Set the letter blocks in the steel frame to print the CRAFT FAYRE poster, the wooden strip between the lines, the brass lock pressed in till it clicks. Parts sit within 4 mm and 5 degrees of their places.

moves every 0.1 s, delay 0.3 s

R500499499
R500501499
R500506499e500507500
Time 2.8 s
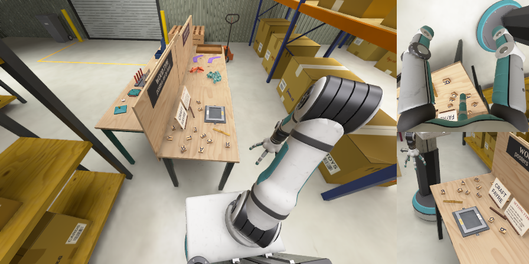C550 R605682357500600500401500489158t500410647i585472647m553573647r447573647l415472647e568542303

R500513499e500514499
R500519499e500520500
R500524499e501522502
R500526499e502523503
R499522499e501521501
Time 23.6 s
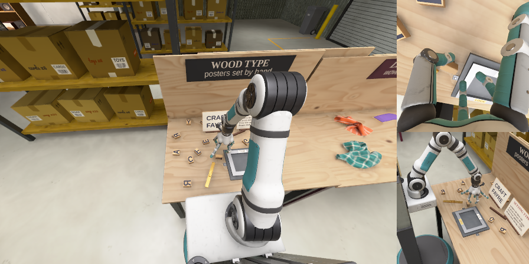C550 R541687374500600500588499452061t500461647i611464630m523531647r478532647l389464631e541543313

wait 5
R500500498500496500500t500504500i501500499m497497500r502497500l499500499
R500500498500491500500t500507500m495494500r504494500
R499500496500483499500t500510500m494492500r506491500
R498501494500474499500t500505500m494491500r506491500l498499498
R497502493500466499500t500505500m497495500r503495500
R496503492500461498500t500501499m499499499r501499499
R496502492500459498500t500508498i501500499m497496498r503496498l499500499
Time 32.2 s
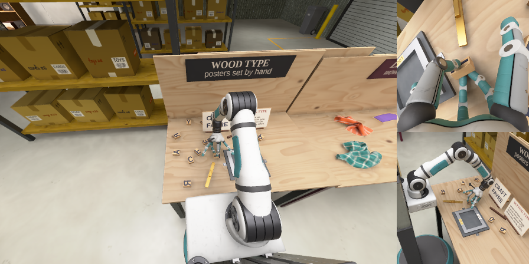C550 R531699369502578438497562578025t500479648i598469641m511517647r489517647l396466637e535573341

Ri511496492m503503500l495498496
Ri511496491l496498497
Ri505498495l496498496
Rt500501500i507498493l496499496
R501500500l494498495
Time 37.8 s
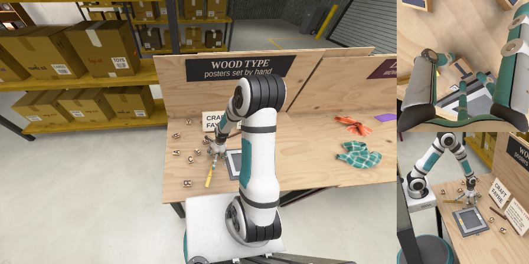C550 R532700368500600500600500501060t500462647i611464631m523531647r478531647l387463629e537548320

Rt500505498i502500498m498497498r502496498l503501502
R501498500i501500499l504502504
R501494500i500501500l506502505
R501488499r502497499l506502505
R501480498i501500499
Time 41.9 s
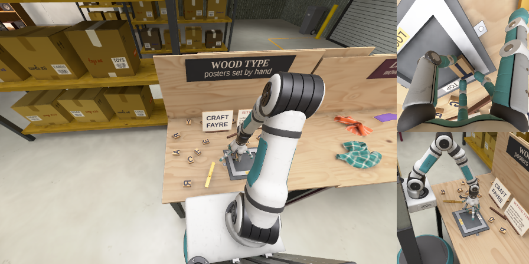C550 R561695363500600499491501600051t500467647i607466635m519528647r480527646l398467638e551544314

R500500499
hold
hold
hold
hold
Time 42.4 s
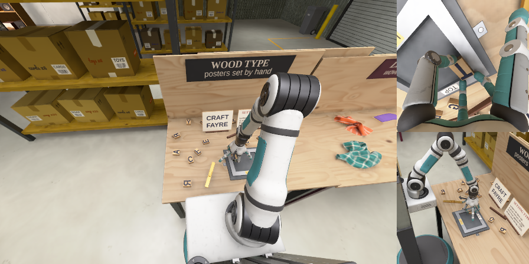C550 R560697363500600500491500600051t500467647i607466635m519528646r480527646l398467638e551545316

R500500499m499497499r502497499
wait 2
Rt500504499m499498500r502498500
Rt500501500m500499500r501499500
R500499499t500499500m500501500r500501500
Rr499501500
R501497499t500499500m501501500
R500492499500501500500m501501500r499501500
R499486499500502500500t500499500m501501500r499501500
R496481500500505500500t500498500i502499499l497499498
R490481501500512500500t500498499i504499497l493498495
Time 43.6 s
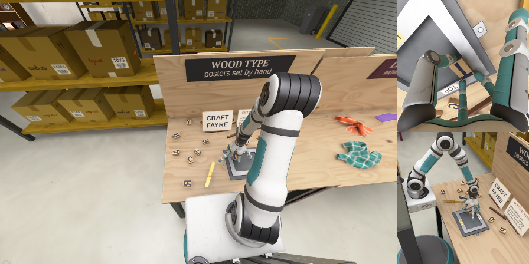C550 R560697363500600500491500600054t500466647i607466635m520529647r479528647l398467638e551545315

R483483503500519500500t500499499i504498496l492498494
R475489504500528500500i504498496l493498494
R470494505500536500500l495499496
R466498505500540501500
R465499505500541501500l498499498
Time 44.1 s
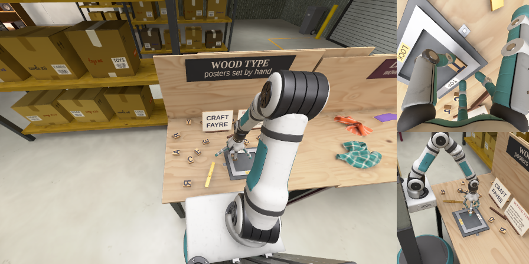C550 R555688365500600500514500599056t500464647i610464632m521529647r478529647l392465633e548540309

R465499505500541500500i501500499
R465499506500542500500
R465500505501542501500
R465500505501542501500l499500500
R465499506500542501500
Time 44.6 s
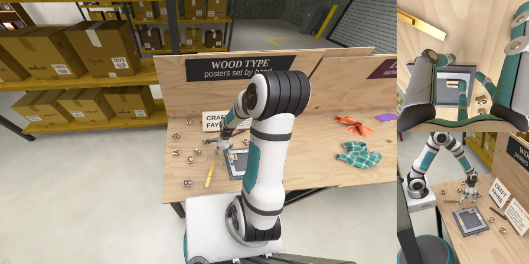C550 R536687368501600500578500563056t500464646i612463630m521529647r478529647l388463629e540541310

R465499506500542500500
R465499505500542500500
R465499505501541501500
R467500505501539501500
R470502504500536501500
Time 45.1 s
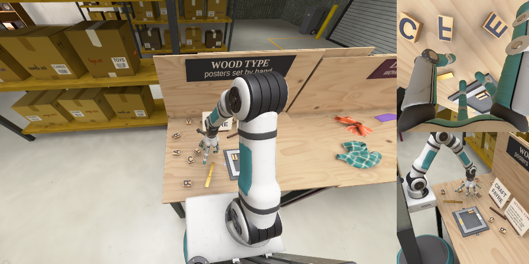C550 R516687371501600500599499489056t500464646i613463629m521529647r478529647l387463629e531543312

R477505503500529500500
R484507503500521500500
R491508501500512501500
R497507500500505501500
R500504499
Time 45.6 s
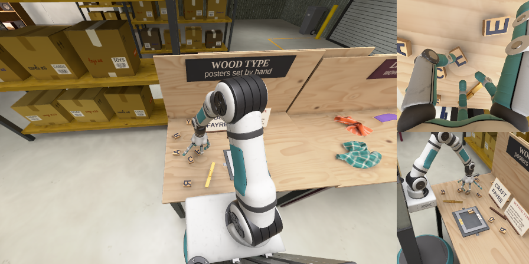C550 R500689374501600500573499432056t500464646i613463629m521529647r478529647l387463629e523546315

R501501499501501500500
hold
R501499499500500500500
hold
hold
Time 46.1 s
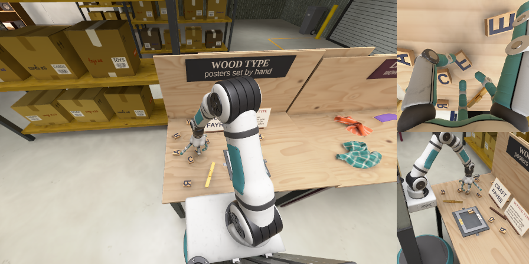C550 R498692374500600500567500426056t500464646i613463629m521529647r478529647l387463629e521548317

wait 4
R501502499t500498500m502501500r499502500
R501506499m502502500
R501511499t500498500
R501514500
R501515500
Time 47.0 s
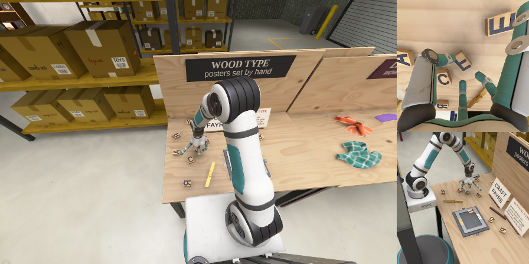C550 R498693374500600500567500426058t500463646i613463629m521530647r478530647l387463629e521548317

R502513499
R501507499
R501503499
hold
hold
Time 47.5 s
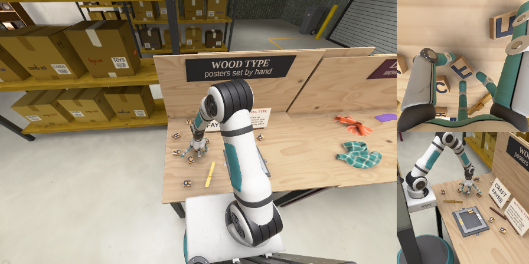C550 R499700374500600500567500426061t500461646i613463629m523531647r477531647l387463629e520552321

hold
hold
hold
R501498499
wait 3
Rt500503500m498497500r502497500
Rt500507500m496494500r504494500
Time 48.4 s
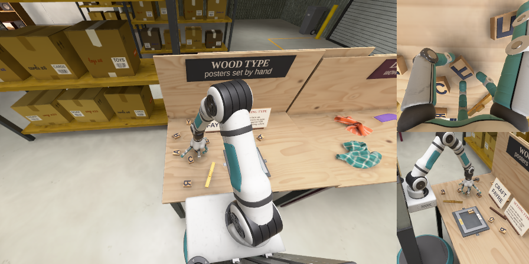C550 R499700374500600500567500426061t500461646i613463629m523531647r477531647l387463629e519553322

Rt500510500m494492500r506492500
Rt500505500m497496500r503496500
Rt500501499m499499499r501499499
Rt500503498i497501503m498497498r502497498l502501502
R501498500i494502505l504501504
R501494500i494502505l505502504
R502488499i494502505m498498499l504501504
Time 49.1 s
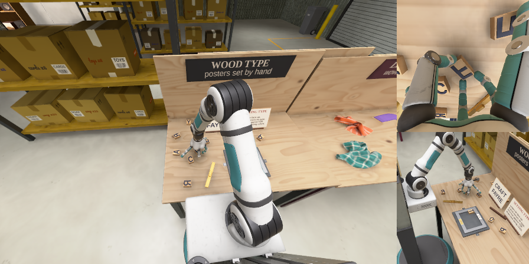C550 R499700374500600500567500426051t500466647i613463629m520527647r480527647l387463629e519553322

R502481498500499500500i495502504
R505476498500496500500
R510475498500491500500
R518480497500483500500i498501501l501500500
R527486496500474500500
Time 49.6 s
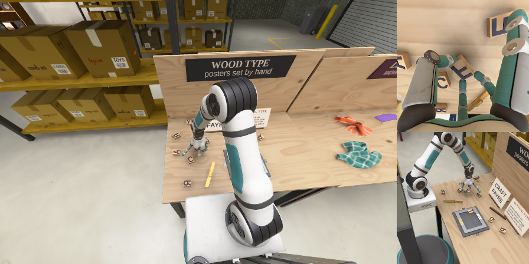C550 R499694374500600500568500427050t500467647i604466636m520527647r480527647l393465635e521550319

R534492495500466500500i499500501l502501502
R539496494500461500500l504502503
R542499493500459500500
R542500493500459500500l501500501
R542499494500458500500l501500501
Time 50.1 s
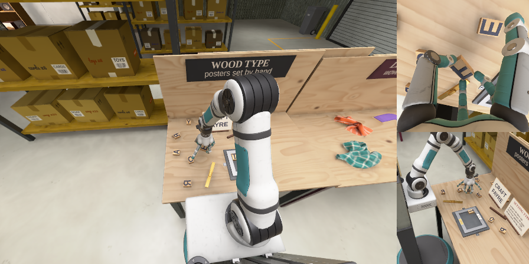C550 R512687373500600500593500464050t500467647i602467638m520527647r480527647l394465635e528544313

R542499494500458499500
R542499494500458499500l499500499
R542499493500458500500
R542499493500458500500
R542500493500458499500l501500500
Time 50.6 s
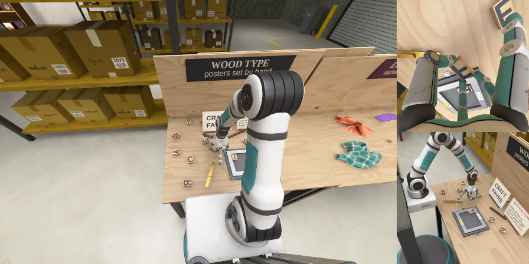C550 R534687369500600500592500540050t500467646i602467638m519527647r480527647l398467638e538541311

R542500494500458499500
R541500494500459499500l503501502
R537501494500462499500
R531503495500468500500
R522504496500477500500
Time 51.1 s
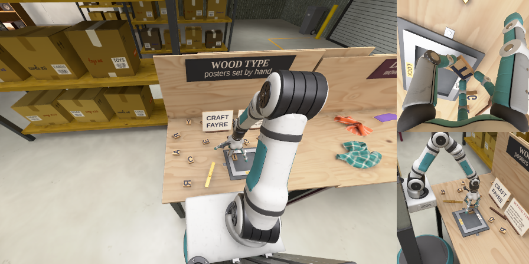C550 R557687366499600500537500593050t500467646i602467638m519527647r480527647l397467637e547540309

R514504497500486499500
R507503498500493499500
R502502498
hold
hold
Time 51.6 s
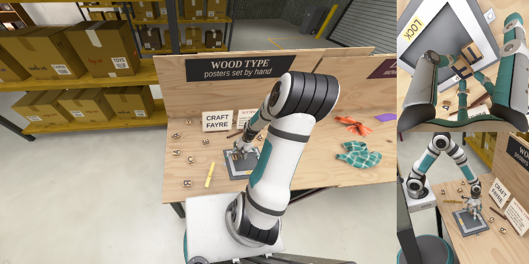C550 R569689364500600500492500600050t500467646i602467638m519527647r480527647l399467638e554542310

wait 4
R500500499
hold
R500499499
hold
R500499499
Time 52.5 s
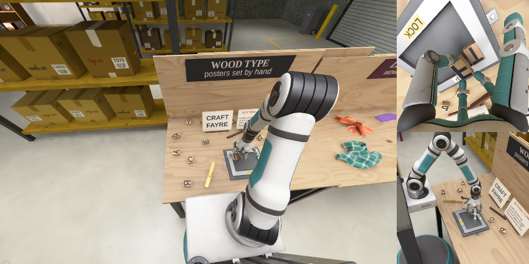C550 R569690364500600500492500600050t500467646i602467638m519527647r480527647l399467638e554542310

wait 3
R500502499
R500505499
R500510499
R500513500
R499512500
R499509499
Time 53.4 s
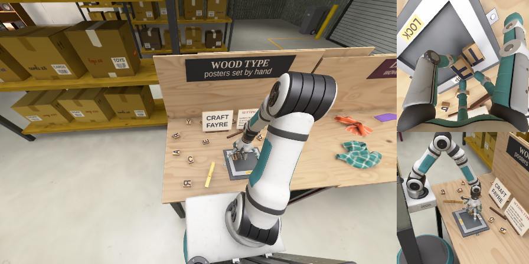C550 R569691364500600500492500600050t500467646i602467638m519527647r480527647l399467638e554543311

R499506499
R499503499
hold
R499500499m499498499r502498499
hold
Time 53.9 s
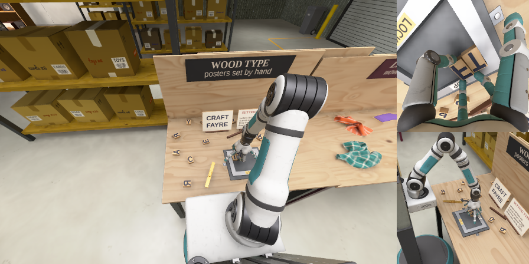C550 R568697364500600500492500600050t500467646i602467638m519527647r480527647l399467638e555546316

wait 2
R500499499t500502500m500499500r501499500
Rt500501500m500500501r500500501
Rt500499500m500501500r500501500
R500498499m500501500r499501500
R501496499t500499500m501501500
R500492499t500499500m501501500r499501500
R497485499500499500500
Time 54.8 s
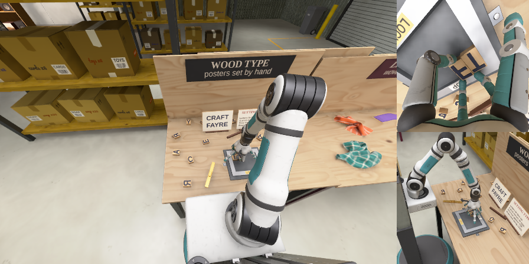C550 R568697365500600500492500600052t500466647i602467638m520527647r480527647l399467638e555546316

R492480499500497500500i505498496l494498496
R481480501500493500500i508497494r500501500l492497494
R468484502500488500500i509497493l491497493
R454491503500483500500i506498494l494498495
R445495504500480500500i504499497l496499496
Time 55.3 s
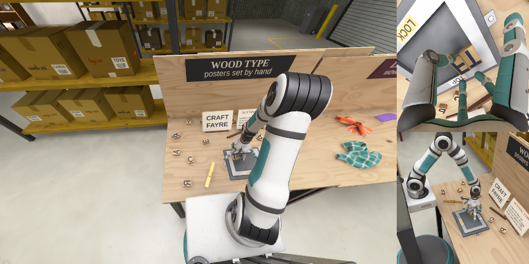C550 R566691365500600500490500599055t500465647i603467638m521528647r479528647l398467638e553543312

R441498504500478501500i502499498
R440499504500477501500i503499497l498499498
R439500504500477501500
R439500505500477501500
R439499505500477501500
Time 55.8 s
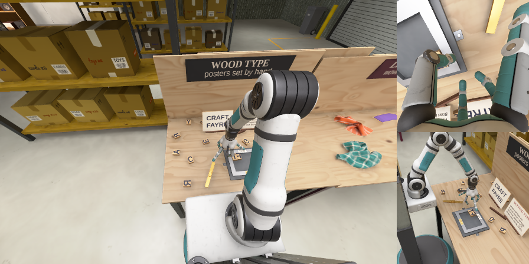C550 R542687367501600500459500591055t500465647i611464631m521528647r479529647l390464632e541540309

R439499505500477501500
R440499504500477501500
R440499504500477501500
R440499505500477501500
R440500505500478501500
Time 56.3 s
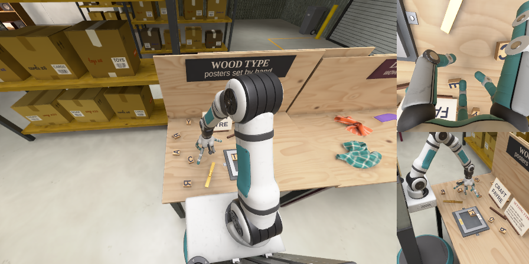C550 R508687370501600500424501565055t500465647i613463629m521528647r479529647l387463629e527543311

R441500504500479501500
R445501504500480501500
R456504503500483501500
R468507502500487501500
R482508501500492501500
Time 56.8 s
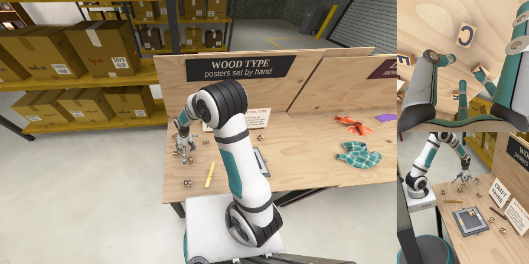C550 R475687373501600500404501529055t500465647i613463629m521528647r479529647l387463629e511550314

R492507500
R498504500
hold
R501500499
hold
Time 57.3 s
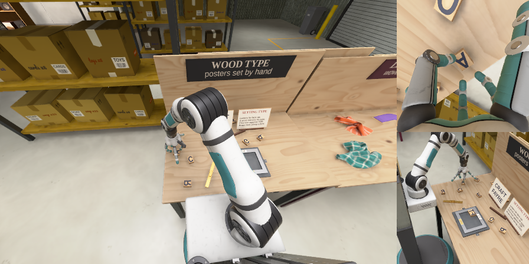C550 R459691374501600499400501508055t500465647i613463629m521528647r479529647l387463629e503556316

hold
hold
hold
hold
R502498499
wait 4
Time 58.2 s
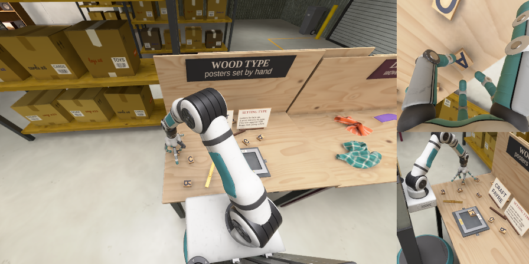C550 R459691374500600500400500508055t500465647i613463629m521528647r479529647l387463629e503557317

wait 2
R502502499t500497500m502503500r499502500
R501505499t500494500m503505500r497504500
R501511499501499500500
R500514499m502503500
R501515498
R501512498
R501508499
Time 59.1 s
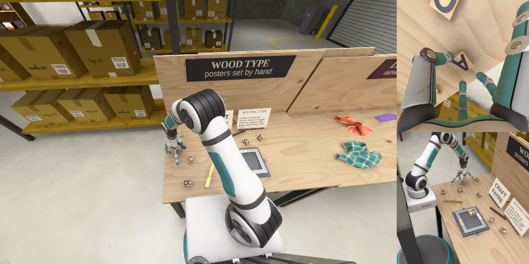C550 R459695374500600500400500508065t500459647i613463629m523533647r476532647l387463629e502558318

hold
hold
R501499499
hold
hold
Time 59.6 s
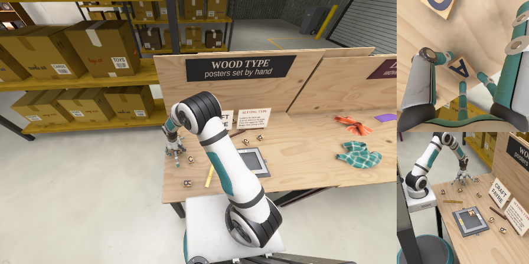C550 R459700374500600500400500507066t500459647i613463629m524533647r476533647l387463629e500561320

Rt500503500m499498500r502498500
Rt500506500m497495500r504495500
Rt500509500m495493500r506493500
Rt500506500m497495500r503495500
Rt500506500m497495500r503495500
Rt500502499m499499499r501498499
R501498499t500504498i496501503m498497498r503496498l502501502
R501496499i494502505l504502504
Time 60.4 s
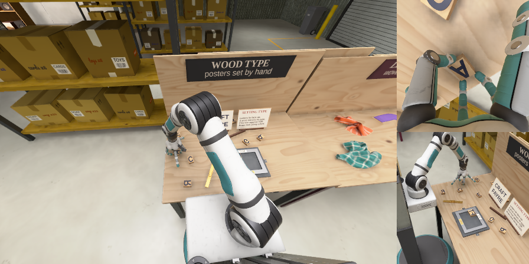C550 R459700374500600500400500508053t500466647i613463629m520528647r480528647l387463629e500561320

R501491499i494502505l505502504
R502484499i496502504m499498500r501497499l504501504
R504478499500501500500i496502504l503501503
R511475499500504500500i495502504l505501504
R521476498500507500500i497501502l503501502
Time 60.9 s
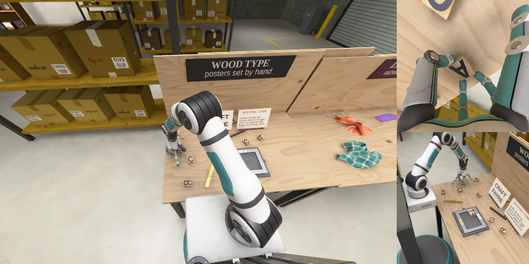C550 R459699374500600500400500508051t500466647i608465633m520527646r481527647l390464632e501560319

R535483498500511500500l501500500
R547490497500515500500i499500501
R555495496499518500500
R559498495499520500500
R561499495500521500500i500500499
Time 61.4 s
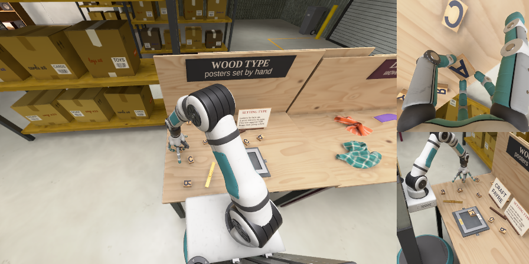C550 R468688373500600501402500518052t500466647i603467637m520528647r481527647l398467638e508552314

R562499495500521499500i502499498
R562499495500520499500i501500499
R561499496500520500500i499500501
R561499496500521500500
R562499495500521499500
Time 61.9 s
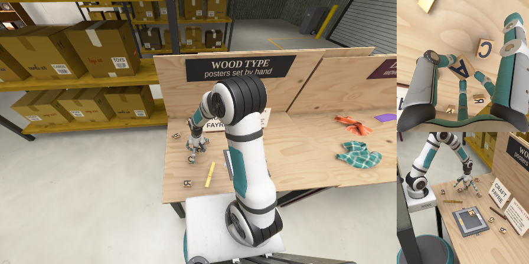C550 R499687371500600500415500552052t500466647i602467638m520528647r481527647l398467638e523544312

R562499495500520499500
R561499495500520499500
R561499496500520499500
R561499496500520499500
R561500496500520499500
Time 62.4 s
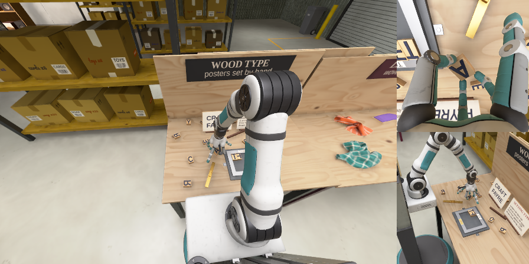C550 R532687369499600500441500581052t500466647i602467638m520528647r481527647l398467638e538541310

R559501496500520499500
R552502496500517499500
R542503497500514499500
R528504498500509499500
R515505498500505499500
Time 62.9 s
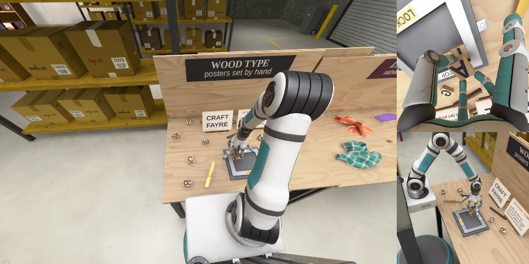C550 R564687367499600500476500597052t500466647i601467639m520528647r481527647l398467638e552541310

R506503499
R502501500
hold
hold
hold
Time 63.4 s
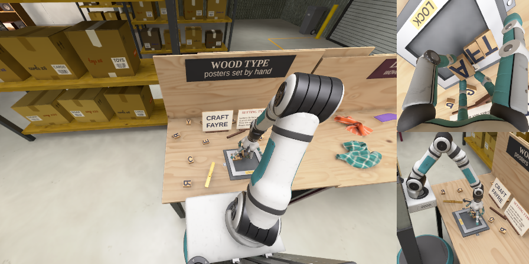C550 R578689366500600500491500600052t500466647i601467639m520528647r480527647l398467638e558543311

hold
hold
R499500499
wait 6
R500501499
R500505498
R500510498i501500499m499497499
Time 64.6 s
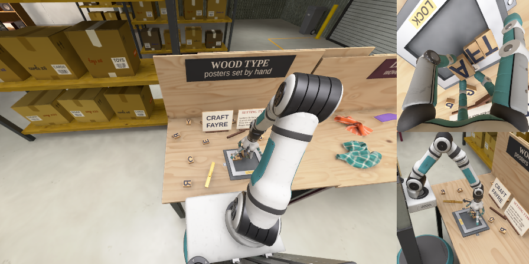C550 R578690366500600500491500600052t500466647i601467639m520528647r480527647l398467638e558543311

R500513498
R499512499
R499510498500499500500
R499506498
R499503499
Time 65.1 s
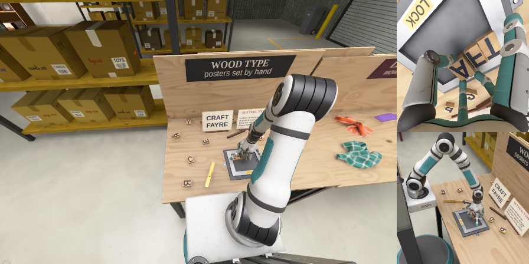C550 R578695366500600500491500600052t500466647i602467638m520527647r481527647l398467638e559545314

hold
R499500499
hold
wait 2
R500499499t500502500m500499500r501499500l498499498
Rt500501500m500500501r501500500l499500500
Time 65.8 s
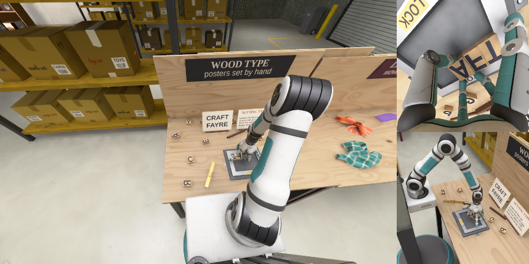C550 R577697366500600500490500599051t500466647i602467638m520527646r480527647l398467638e559547316

R500499499t500499500m500501500r500501500
R500498499m501501500r499501500
R500496499t500499500
R500492499t500499500m501501500r498501500
R497486499500499500500t500498500m501501500r498502500
R493481500500497500500i505498496r499502500l495498496
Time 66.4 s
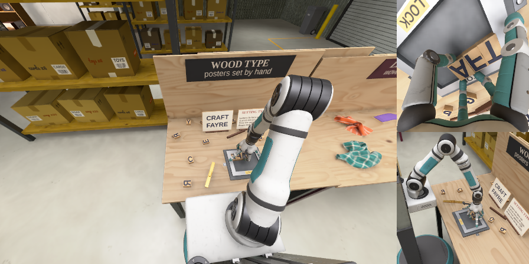C550 R577697365500600500490500599054t500464647i602467638m520528647r480528647l398467638e559547316

R483480502500492500500i508498494m501501500l492497494
R471483505500487500500i508497493l492497493
R458490507500481501500t500501500i506498495l494498495
R449495508500476501500
R443498508500474500500i502499498l496499496
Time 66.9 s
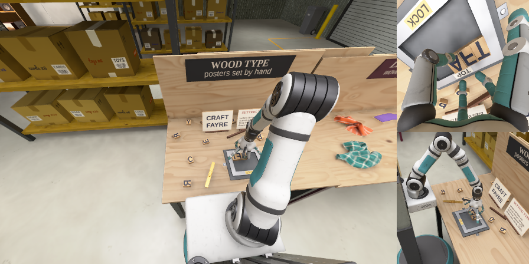C550 R571689366501600500481500598058t500462647i608465634m522529647r478530647l392465634e556543311

R441499509500474500500i501500499
R441499509500474501500
R442499509500473501500
R442499510500473501500
R442500512500473501500
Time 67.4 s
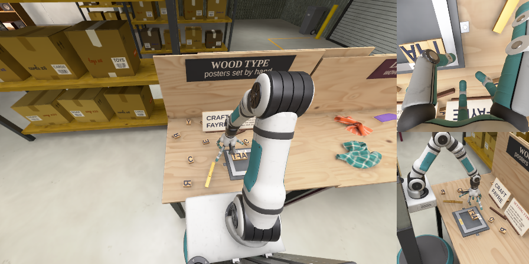C550 R542687371501600500440501580058t500463647i612463630m522530647r478530647l388463629e543542312

R444499516500473501500
R446499520500473501500
R448499524500474501500
R449499528501474501500
R450499530501473501500
